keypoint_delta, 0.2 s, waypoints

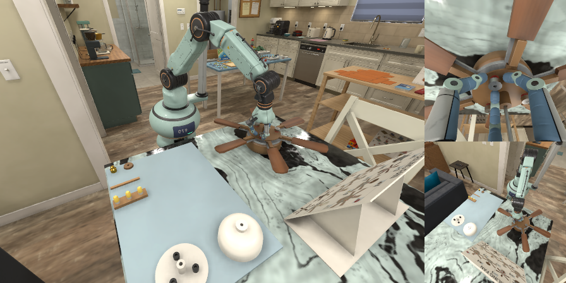R 226 470 741, 10 98 16, -17 -14 98, 34, tips 0 -25 147, 22 12 146, -22 12 147. Base. Camera 574, 0 57 82, 100 0 0

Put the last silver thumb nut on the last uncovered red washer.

R502501503512497505480506484t500501500i500500500m500500500 B500500500
